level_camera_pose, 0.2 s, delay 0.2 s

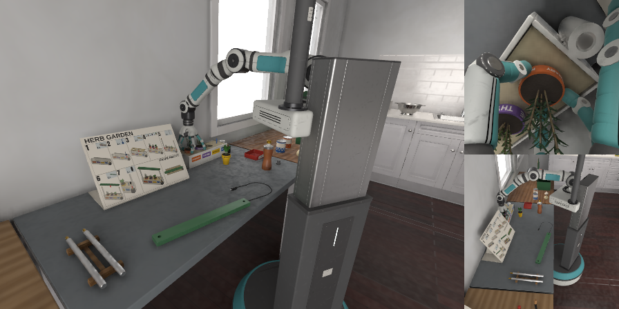R -238 456 1292, 0 100 1, -61 -1 79, 51, tips 0 -33 146, 100 -33 140, 20 27 146, -20 27 146, -89 -29 145. Base. Camera 547, 1 35 94, 100 -4 0
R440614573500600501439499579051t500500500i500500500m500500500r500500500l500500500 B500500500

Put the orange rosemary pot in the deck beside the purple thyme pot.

R440612573500600501439499579054t500499500m500501500r500501500
